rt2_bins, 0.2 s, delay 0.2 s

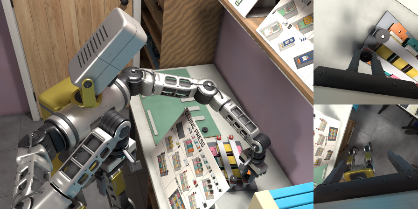R 307 -150 419, 0 0 -100, 0 -100 0, 110. L 556 372 79, 0 0 -100, -91 41 0, 27. Base. Camera 710 -574 1211, -42 62 -66, 80 60 5

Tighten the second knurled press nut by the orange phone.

0 128 128 128 128 128 128 0 128 128 128 128 128 42 197 128 128 128
